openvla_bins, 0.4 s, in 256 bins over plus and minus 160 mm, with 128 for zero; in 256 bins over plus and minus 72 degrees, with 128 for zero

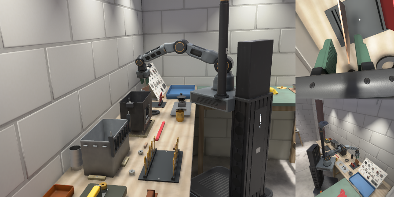R -22 -133 2049, 17 83 54, 91 8 -41, 32. Base. Camera 594, -4 -97 -26

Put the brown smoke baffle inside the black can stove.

129 131 135 129 128 128 88 128 128 128
